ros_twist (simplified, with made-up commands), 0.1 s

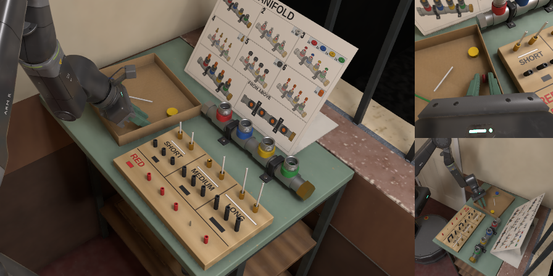R 636 55 29, 48 -43 -76, -67 -75 0, 19. Base. Camera -67 -443 855, 63 29 -72, 47 -88 7

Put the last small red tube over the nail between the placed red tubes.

twist: {linear: {x: 0.005, y: 0.004, z: -0.017}, angular: {x: -0.01, y: 0.04, z: 0.01}}
gripper: {position: 0.019}
cmd_vel: {linear: {x: 0.000, y: 0.000}, angular: {z: 0.00}}
